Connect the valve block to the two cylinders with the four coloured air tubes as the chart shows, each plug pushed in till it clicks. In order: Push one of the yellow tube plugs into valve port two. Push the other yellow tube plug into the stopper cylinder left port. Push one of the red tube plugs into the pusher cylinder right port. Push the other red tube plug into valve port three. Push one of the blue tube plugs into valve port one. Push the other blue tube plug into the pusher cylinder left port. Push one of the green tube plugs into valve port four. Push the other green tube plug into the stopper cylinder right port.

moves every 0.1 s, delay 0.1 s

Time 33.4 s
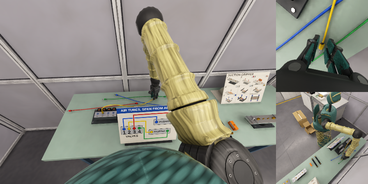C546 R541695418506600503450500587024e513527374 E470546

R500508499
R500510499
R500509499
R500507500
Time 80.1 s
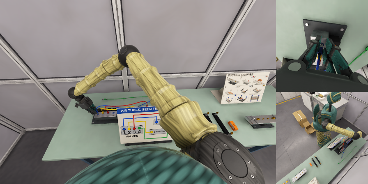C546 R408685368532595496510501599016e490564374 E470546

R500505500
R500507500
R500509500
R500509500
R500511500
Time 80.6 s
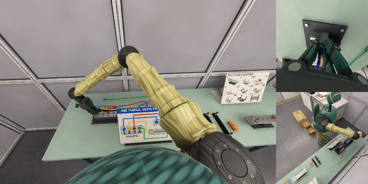C546 R408686369532595496511501599016e489565374 E470546

R501513500
R501510500
hold
hold
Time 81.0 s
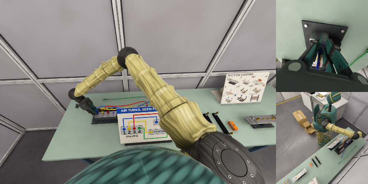C546 R408687369533594496511501599016e488566374 E470546

R501504500
R501499500
R501498500
hold
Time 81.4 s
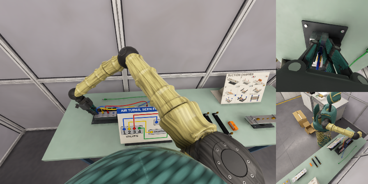C546 R408687368532595496511501599016e490565374 E470546

hold
R500499500500500500515
hold
R500499500
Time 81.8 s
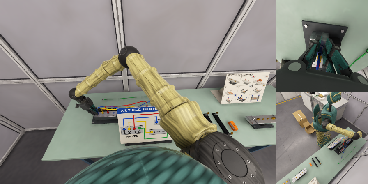C546 R408687368531595496511501599019e490565374 E470546

hold
R499500500
R498500500
R495499500
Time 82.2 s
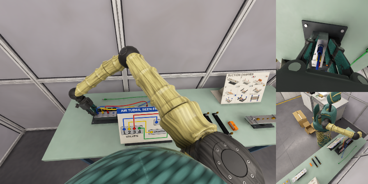C546 R408687368531595496511501599031e490565374 E470546

R493496500
R490494501
R487492501
R488492501500501502500
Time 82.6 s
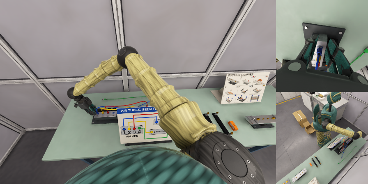C546 R405685369531595496510501599031e488565373 E470546

R492493501501504505500
R497495503502507509500
R500494506502509512500
R502494509503511514500
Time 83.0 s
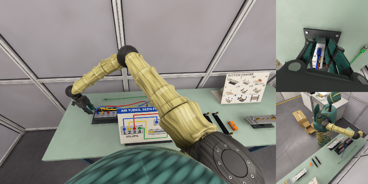C546 R401682370524597496516501599031e490563374 E470546

R504494511504512515500
R506495513504512515505
R509495517505512515500
R512496519506512515500e533484508
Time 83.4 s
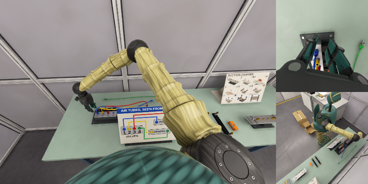C546 R403680374502600499533501595034e503558379 E470546

R514496520507511514500
R515496522507511514500
R517497524508511514500
R521499524509511513500
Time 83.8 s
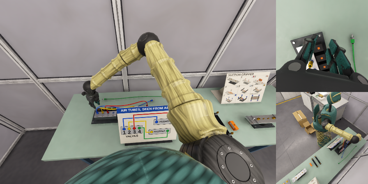C546 R408677383481598510549500587036e517551382 E470546

R524500525509510513500
R527501526510510513500e546512509
R531503526511509513500e554525510
R535506524510505513500e559530508
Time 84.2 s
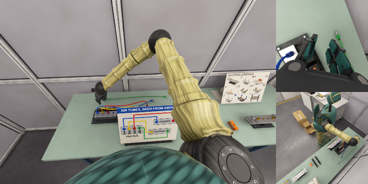C546 R419677395465590527562500579036e532550385 E470546

R538508522509499511500
R542511518506492507500
R545515513501486501500
R548518507497483495500
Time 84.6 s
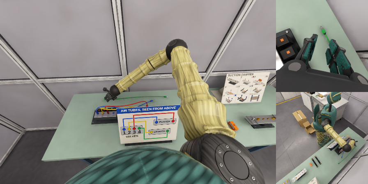C546 R435681404452580537561501579036e557561387 E470546

R549518504496483492500
R549517501496483491500
R550515499496483490500
R552512499496484489500
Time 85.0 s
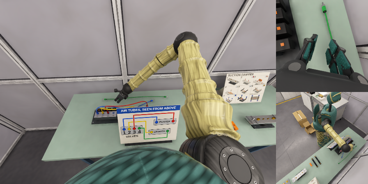C546 R456689406452585520539500592036e562549384 E470546

R552509499497484489500
R552504500498484488500
R553500502499484488500
R553496504499484488500
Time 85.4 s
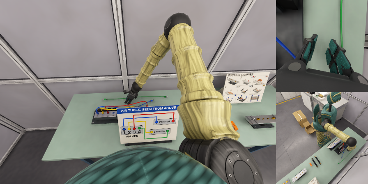C546 R479694405461592506515500599036e543530380 E470546

R553493505499484487500e456478485
R551490507501484487500e463482486
R550488509502484487500e467485487
R550487510502484487500
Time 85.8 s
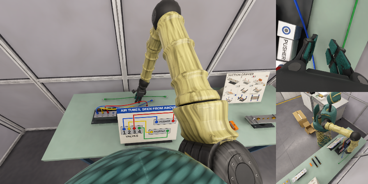C546 R502691406477597498491500600036e529520375 E470546

R551489511502484488500
R547494512503484488500
R539501512504484488500
R528508509504486489500
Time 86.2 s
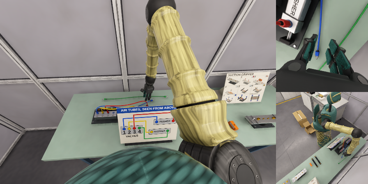C546 R524687411494600497468500595036e522516372 E470546

R515513505504489492500
R505511503503493495500
R501505501502497497500
hold
